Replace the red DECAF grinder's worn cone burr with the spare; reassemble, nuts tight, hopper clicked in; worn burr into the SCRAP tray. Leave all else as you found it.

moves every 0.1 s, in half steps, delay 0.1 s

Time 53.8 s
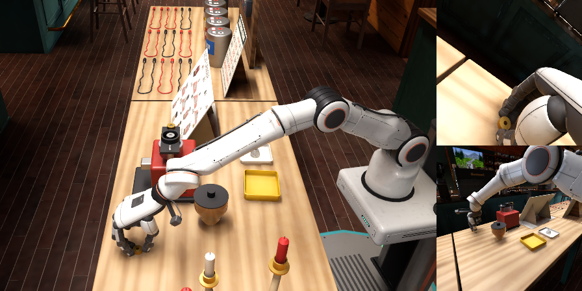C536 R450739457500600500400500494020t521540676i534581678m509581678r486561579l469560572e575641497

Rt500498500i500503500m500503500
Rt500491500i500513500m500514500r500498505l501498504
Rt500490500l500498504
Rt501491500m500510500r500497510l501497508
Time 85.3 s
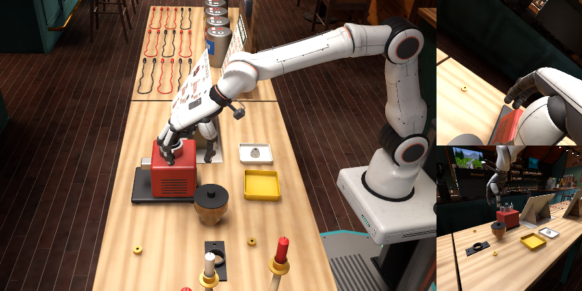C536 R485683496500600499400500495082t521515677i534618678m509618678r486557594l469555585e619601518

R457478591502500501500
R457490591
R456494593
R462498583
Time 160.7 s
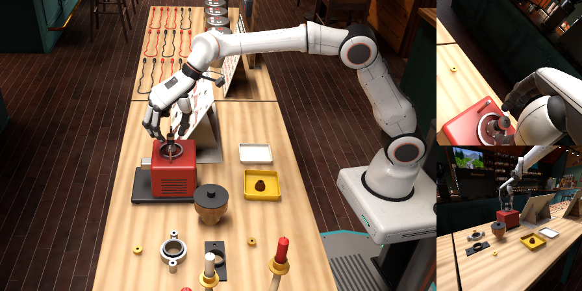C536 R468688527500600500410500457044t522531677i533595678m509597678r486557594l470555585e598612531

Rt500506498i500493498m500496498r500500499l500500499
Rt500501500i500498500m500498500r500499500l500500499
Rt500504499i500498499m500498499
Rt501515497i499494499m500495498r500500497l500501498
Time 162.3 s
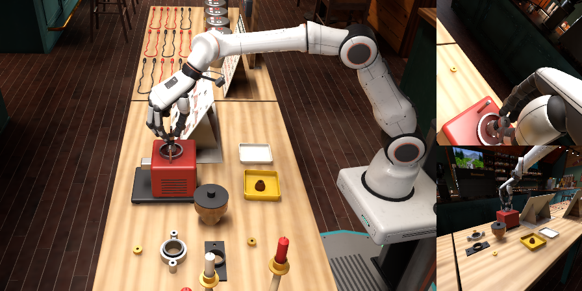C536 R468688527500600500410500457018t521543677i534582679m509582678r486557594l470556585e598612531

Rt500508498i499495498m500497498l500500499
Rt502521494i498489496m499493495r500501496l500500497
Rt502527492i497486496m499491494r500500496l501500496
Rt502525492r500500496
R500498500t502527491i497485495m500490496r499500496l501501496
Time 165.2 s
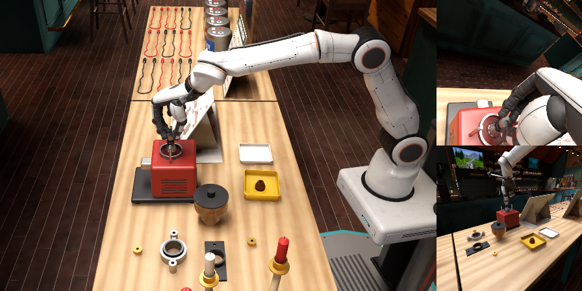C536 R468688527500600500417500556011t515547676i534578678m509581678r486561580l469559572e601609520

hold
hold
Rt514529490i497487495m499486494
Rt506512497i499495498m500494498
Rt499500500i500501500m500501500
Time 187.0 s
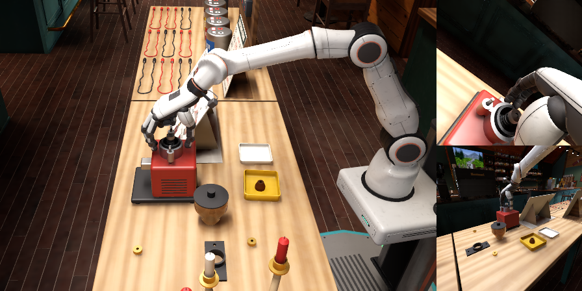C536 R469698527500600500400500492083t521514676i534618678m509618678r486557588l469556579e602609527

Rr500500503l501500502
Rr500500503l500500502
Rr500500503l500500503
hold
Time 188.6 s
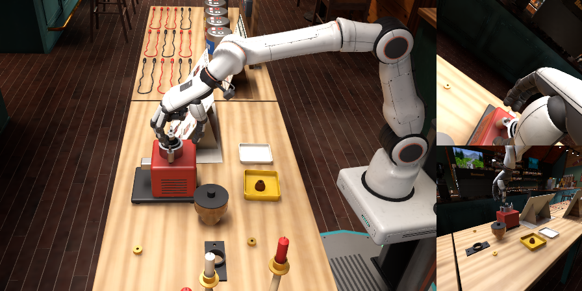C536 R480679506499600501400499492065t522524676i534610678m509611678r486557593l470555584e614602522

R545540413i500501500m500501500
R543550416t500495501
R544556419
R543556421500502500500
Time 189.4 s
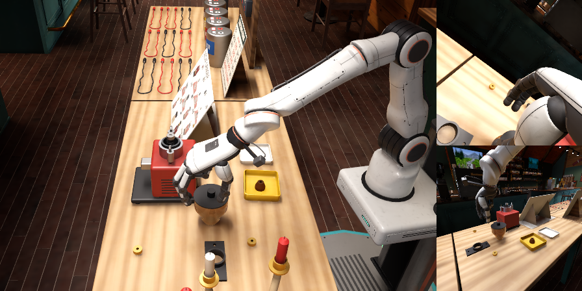C536 R498702469499600501400500494069t521521677i534611678m509611678r486557594l470555585e621600513

R537574431
R533580440
R526580455498502499500
R514570474
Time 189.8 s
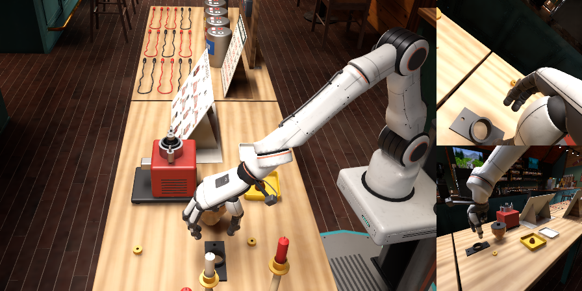C536 R506719454500600501400500495069t521521677i534611678m509611678r486557594l470555585e617603506

R507552488
R504524498
hold
hold
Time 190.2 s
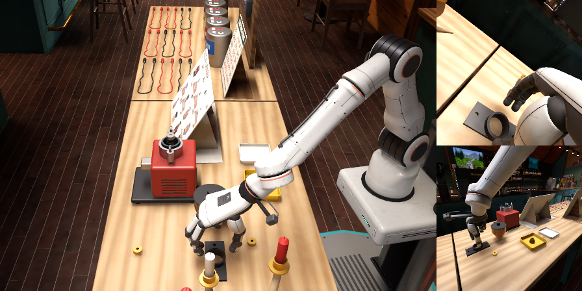C536 R507729452500600501400500495069t521521677i534611678m509611678r486557594l470555585e613606502

hold
hold
R501498503
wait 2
R499516502
R497534501500498500500t500504500i500497500m500498500
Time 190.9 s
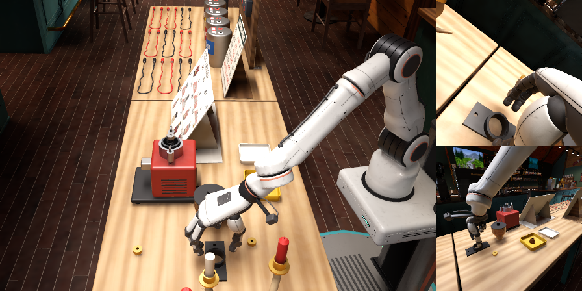C536 R507729452500600500400500495069t521521677i534611678m509611678r486557594l470555585e613606502

R497540501t500509500i500492500m500492500
R500532500t500513500i500488500m500488500
R502518501t500512500i500488500m500488500
Rt500501500i499500500m500501500
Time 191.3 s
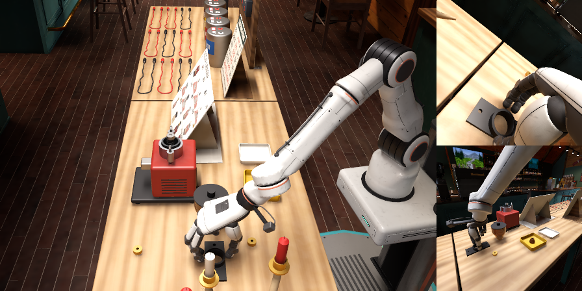C536 R506736452501600501400501494054t521529677i534604678m509604678r486557594l470555585e609608500

Rt501510498i499497499m500499499r500500497l501500498
Rt502520495i499493498m500494497r500500496l501501496
Rt502524494i499489498m499490497r500500496
Rt502522495i499488498r500500496l501501496
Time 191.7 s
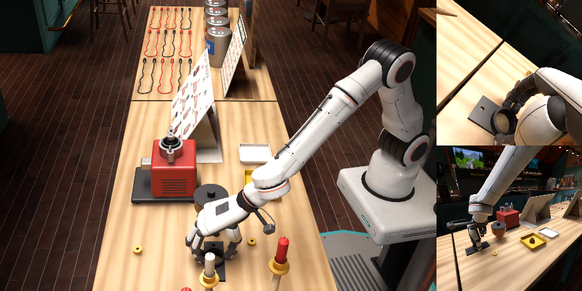C536 R506737451500600500400500495051t521531677i534604678m509603678r486557592l470556583e609609500

Rt502524495i498485497m500487497r500500496l501501497
Rr500500496l501501497
R502496501m500488497r500501496l500501497
R503476502
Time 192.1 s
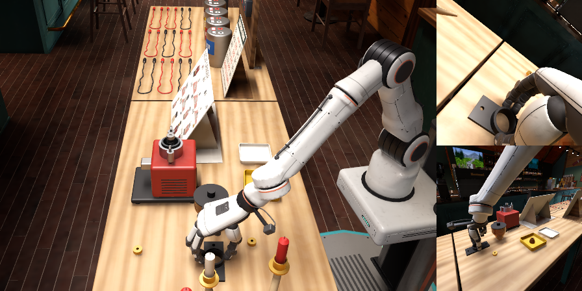C536 R506737451500600500400500494050t521532676i534603678m509602678r486557587l470557578e609609500

R501452503r500501496l500501497
R498424506
R498410511r499501497l500501497
R495400516500500500500
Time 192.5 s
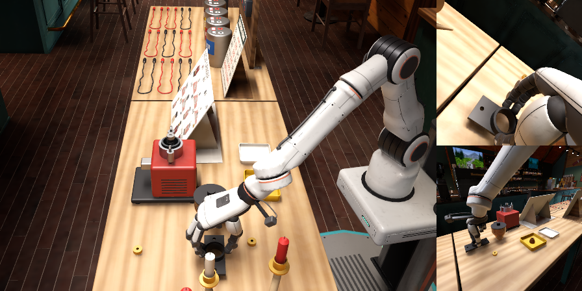C536 R506728452500600500400500495050t521531677i533603678m509602678r486558583l470558575e613606502

R492400521r499502498
R486406534
R477410547
R471424562r500502499l500500499
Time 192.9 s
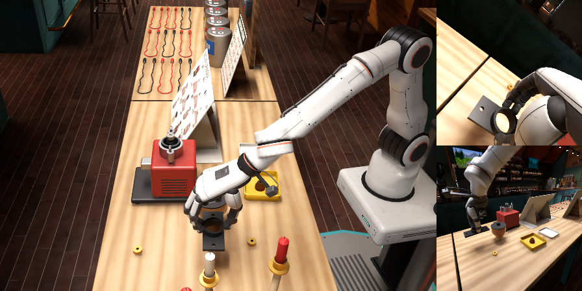C536 R504707456500600500400500495050t521531677i533603678m509602678r486560580l469559573e620601508

R466436573
R464444579
R463442581
R463442581
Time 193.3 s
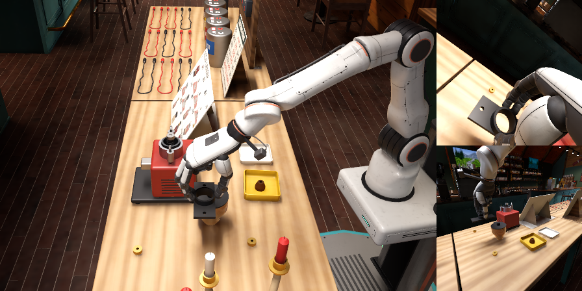C536 R496693471500600500400500495050t521531677i533603678m509602678r486561580l469559572e622600514

R462446580
R460454581
R459464588
R459478592
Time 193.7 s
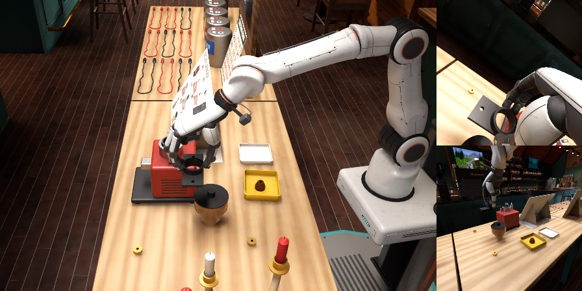C536 R488682488501600500400501494050t521531677i533603678m509602678r486561580l469559572e620600517

R457492594
R456498593
R457496591
R459496588
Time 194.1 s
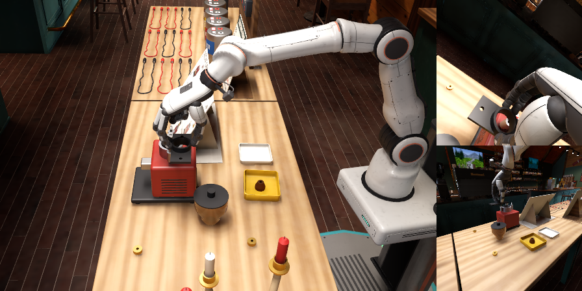C536 R478679508501600500400501494050t521531677i533603678m509602678r486561580l469559572e613603522

R462498583
R472508563
R484514537
R493508515502500504500
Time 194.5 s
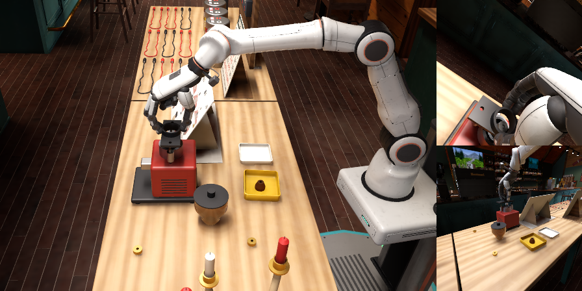C536 R470680526501600499400501494050t521531677i533603678m509602678r486561580l469559572e605607526

R500500504
hold
hold
hold
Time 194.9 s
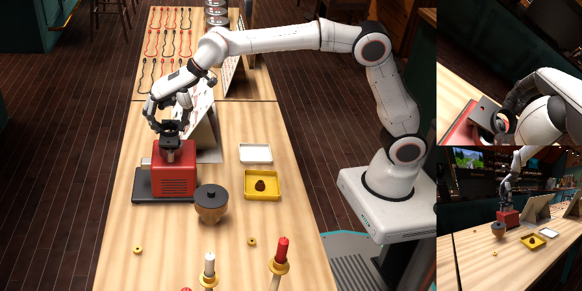C536 R468681528500600500400500494050t521531677i533603678m509602678r486561580l469559572e604607527

hold
R503498499
R504498498
hold
R503496499
hold
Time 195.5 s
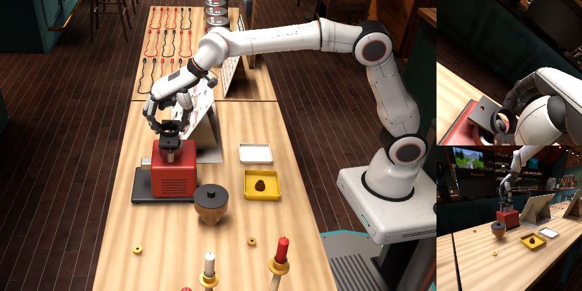C536 R469681527499600500400499494050t521531677i533603678m509602678r486561580l469559572e605607527

hold
R504498500
R506500502500496500500
R505502503
R503504502
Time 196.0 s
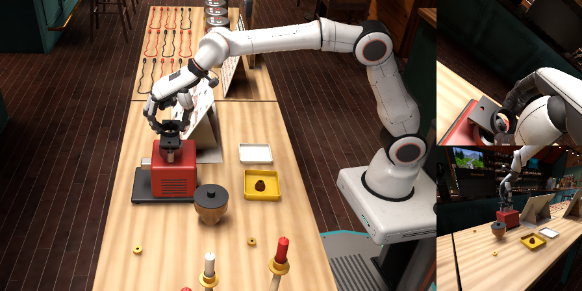C536 R469682527499600501400500493050t521531677i533603678m509602678r486561580l469559572e605607527

R504504500498500499500
R503506499
R502506501
R502506501
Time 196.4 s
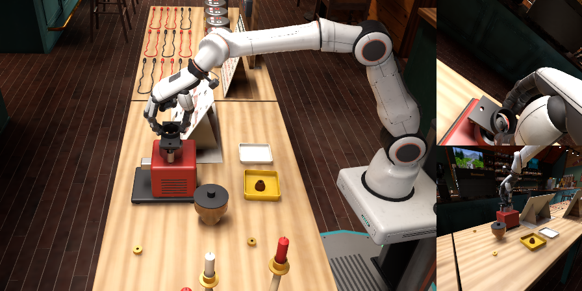C536 R469683527500600500400500493050t521531677i533603678m509602678r486561580l469559572e605607527

R502506501
R503506499
R503506499
R503506499
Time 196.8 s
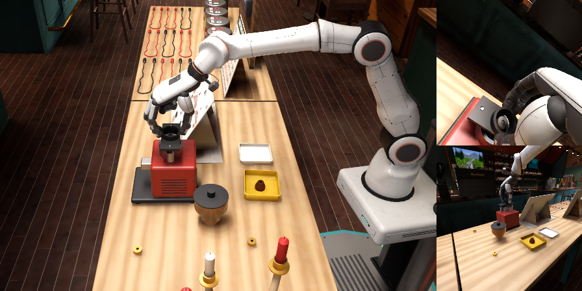C536 R469685527500600500400500493050t521531677i533603678m509602678r486561580l469559572e605607527

R502508501
R502508501
R502506501
R503506499
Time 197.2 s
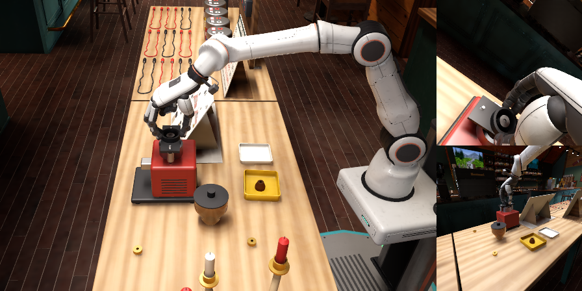C536 R469687528500600500400500492050t521531677i533603678m509602678r486561580l469559572e604607527

R503504499
hold
R502498501
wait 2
R503500499t500512498i499493499m500494499
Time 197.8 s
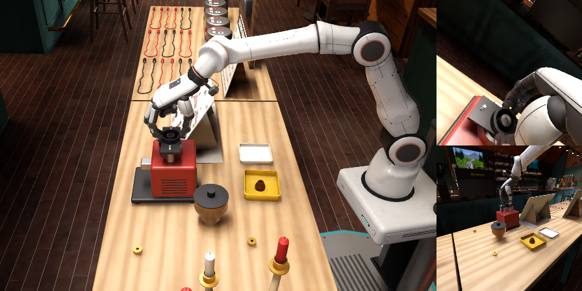C536 R469688528500600500400500493050t521531677i533603678m509602678r486561580l469559572e604607527

Rt499500500i500499500m500499500
Rt500499500i500501500m500501500
Rt500499500i500502500m500502500
Rt500499500i500502500m500502500
R502500501t500498500i500503500m500503500
Rt501491500i500507500m500508500r500497504l501498504
Rt501492500i500506500m500506500r500496505
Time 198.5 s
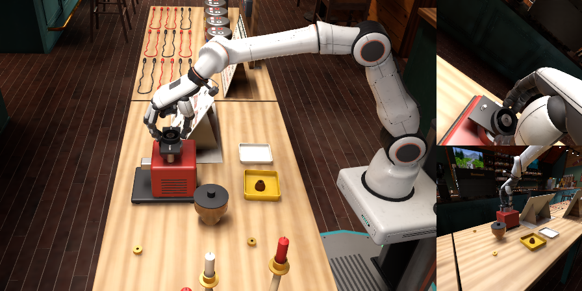C536 R469689528500600500400500493057t521528677i534607678m509606678r486561580l469559572e604607527

Rt501495500i500503500r500497509l501498509
R503494499t500499500r500500506l501499507
R503474499r500500504
R507454497t500505500i500497500m500497500r500500506l501499504
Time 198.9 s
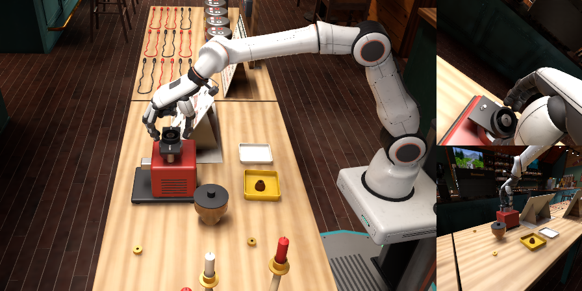C536 R469688527500600500400500493068t521521677i534611678m509611678r486558589l470556581e604607527

R521448482t500510500i500492500m500491500r500499505
R539460465t500512500i500488500m500488500
R558478449t500511500i500488500m500488500l500500501
R571492436t500502500i500499500m500499500
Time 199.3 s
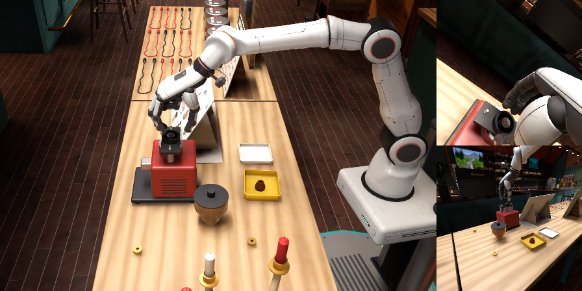C536 R475679522499600500400499493048t521532677i534601678m509601678r486557594l470555584e609605526

R578498429t501510498i500496499m500495498r500501497l500501498
R577500430501500498500t500502500i500497500m500498500r499500500l501500500
R577510430t500504499i500496499m500496499r500500499l500500499
R576520432499502497500t500511498i499493499m500494499r500500497l500500498
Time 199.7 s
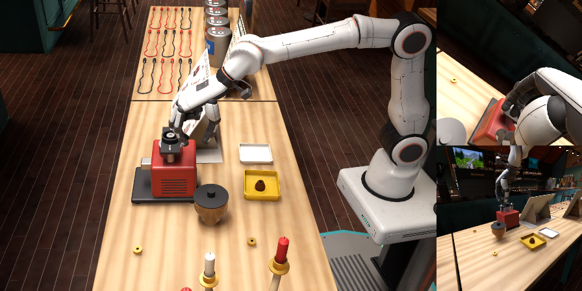C536 R491679507499600501400499493036t522538676i534596678m509596677r486557593l470556584e625599522

R572532434t500501500i500499500m500499500r500500501l500500501
R570540438t500507499i500496500m500497500r500500499l501500499
R567544438t499493502i501503501m500503501r500500503l501500502
R567546438
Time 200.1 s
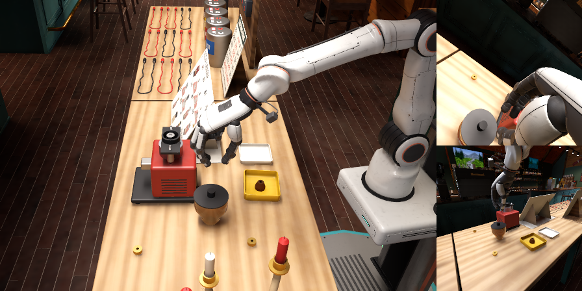C536 R507687493499600501400499494027t522544675i533592677m509593677r486557592l470556583e637596521

R567546438
R569548439498500499500i500501500
R566550440
R561558444
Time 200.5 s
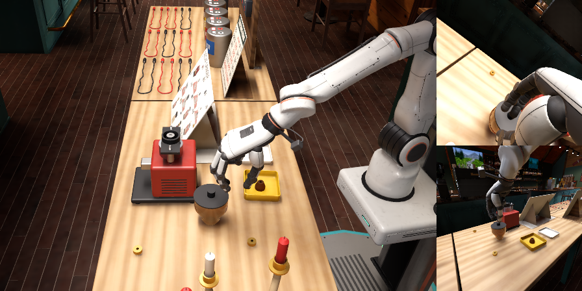C536 R522697479499600501400499494036t521538677i534595678m509595677r486557594l470556585e644596522

R547572456
R534588469
R522596481
R515594488498502499500
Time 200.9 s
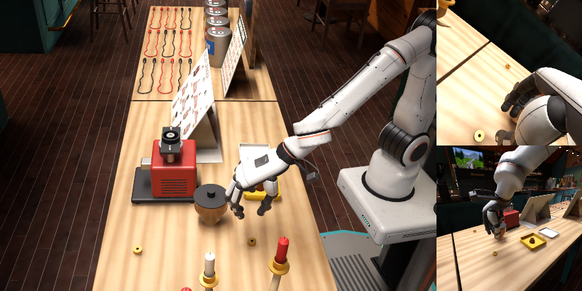C536 R531714470499600501400500494036t521538677i534595678m509595677r486557594l470556585e642596520

R513580491
R508556495
R506526499
R502506501
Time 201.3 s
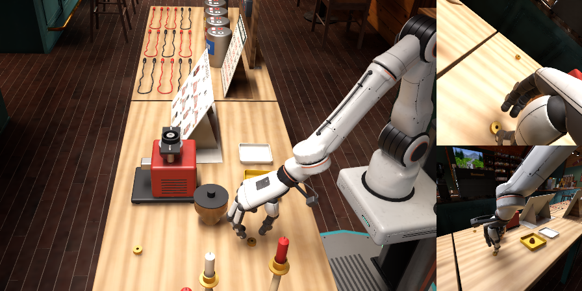C536 R533730468500600501400500495036t521538677i534595678m509595677r486557594l470556585e634597515

hold
hold
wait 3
R498500503
hold
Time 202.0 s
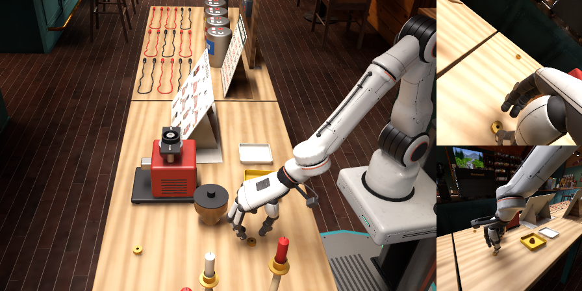C536 R533730468500600500400500495036t521538677i534595678m509595677r486557594l470556585e633597514

hold
hold
R503516502
R503534502t500504499i500498500m500498500
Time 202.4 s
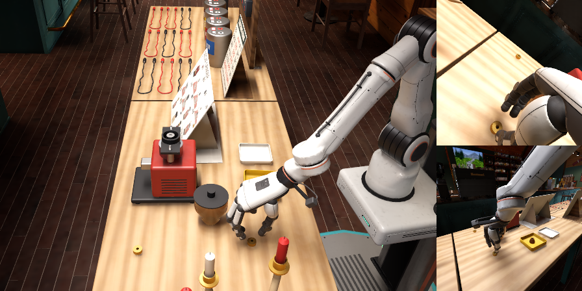C536 R533730468500600500400500495036t521538677i534595678m509595677r486557594l470556585e633597514

R502542501t500506499i500496500m500496500
R502536501500498500500t500506500i500496500
R502522501i500495500m500496500
Rt500497500i500495500m500496500
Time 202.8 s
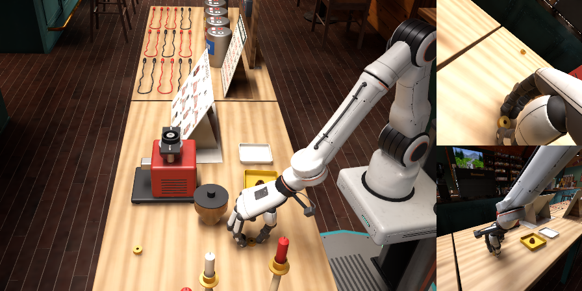C536 R533739468500600501400500494027t521543676i534591678m509591677r486557594l470556585e628599511

Ri500495500m500496500
Ri500495500m500496500
Ri500495500m500496500
Ri500495500m500496500
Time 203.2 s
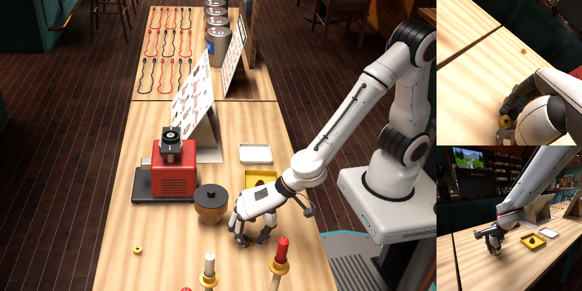C536 R533739468500600501400500494024t521541676i534585678m509586678r486557594l470556585e627599511

Ri500495500m500496500
Ri500495500m500496500
Ri500494500m500496501
Ri500499499m500496500
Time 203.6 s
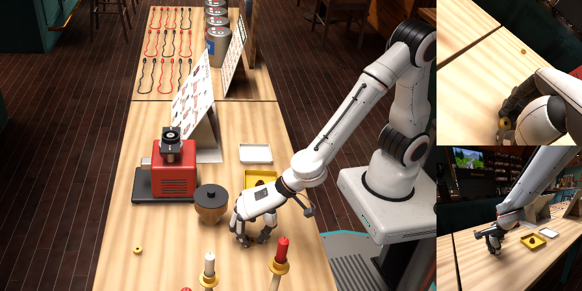C536 R533739468500600501400500494020t521539676i534580678m509582678r486557594l470556585e627599511

R501496503m500495500
R501476503t501505500i499497499m500498499
R500452504t501512498i498493499m500496498r500500497l500500498
R496428507t501517496i498491498m500495496r500500496l501500496
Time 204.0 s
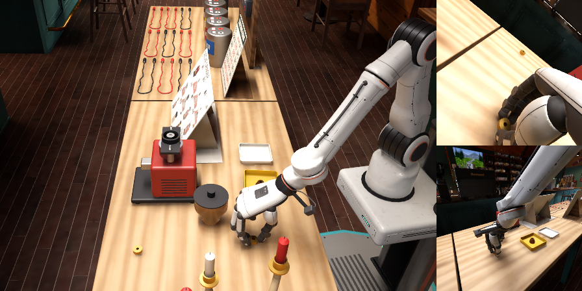C536 R533736468500600501400500494018t521539677i534578678m509579678r486557594l470556585e628599512

R491414514m500494497r500500496
R486404519t502517496i498491497m500493497r500500496l501501496
R481404523t502518495i498490496m499492496r500500496l501501496
R473408532i498489496r500500496
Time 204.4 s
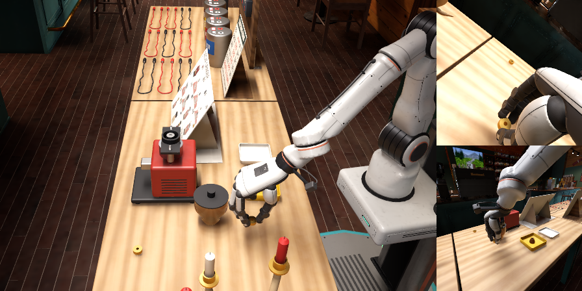C536 R530717471499600500400499494016t520541676i534578678m509579678r486557589l470556580e639596518

R464416541r500501496l500501497
R453430553t503518495r500501496l500500497
R444444562
R437452569t503518495m500493497r499501496l500501497
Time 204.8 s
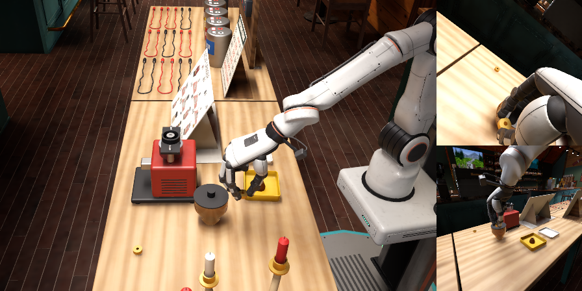C536 R522700481500600500400500494015t520542676i535577678m508578677r486558584l470557576e644596522

R439454570
R440454569
R440454569i496489496r500502499l500501499
R442454570
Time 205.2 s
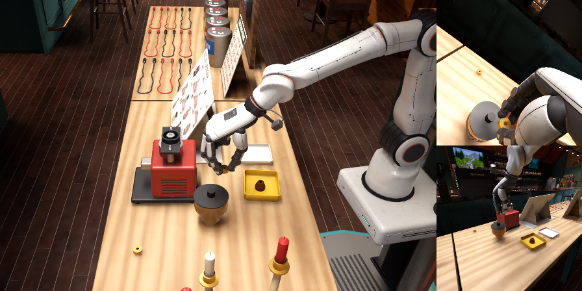C536 R508690496501600500400501494015t521542676i535577678m509579677r486558581l469558573e639596522

R442456570
R439462570r499502499
R436470571
R434480574
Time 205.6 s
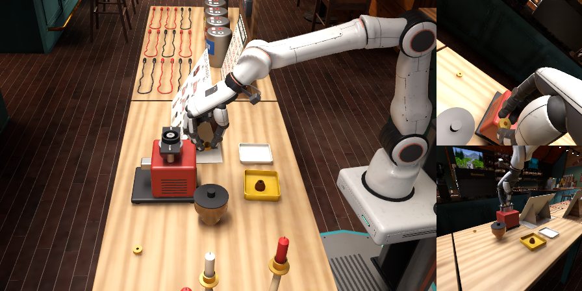C536 R494682511501600500400501494015t521542676i534578679m509579677r486561580l469559573e630597523

R434490574
R436498575
R436498575
R437498574
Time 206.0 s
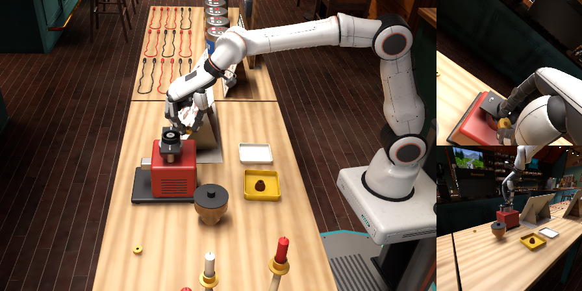C536 R480680527501600500400501494015t521542676i534578679m509579677r485561580l469559572e616602526

R442500565
R458508547
R477514528
R491510511
